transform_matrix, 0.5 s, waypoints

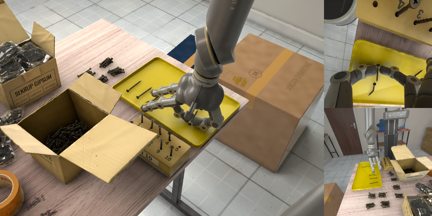R 567 -192 759, 14 0 -99, 87 47 12, 6, tips 0 -15 157, 30 124 157, 0 13 160, -30 125 157. Camera 107 292 1487, 54 -44 -72, -61 -79 4
matrix: -0.463 0.875 0.143 0.567 0.883 0.469 -0.005 -0.192 -0.071 0.124 -0.990 0.759; gripper: 0.006; thumb: 0.000 -0.015 0.157; index: 0.030 0.124 0.157; middle: 0.000 0.013 0.160; ring: -0.030 0.125 0.157

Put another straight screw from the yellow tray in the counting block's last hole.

matrix: -0.461 0.876 0.143 0.567 0.884 0.467 -0.004 -0.192 -0.070 0.125 -0.990 0.757; gripper: 0.000; thumb: 0.000 -0.011 0.158; middle: 0.000 0.008 0.160; ring: -0.030 0.124 0.157
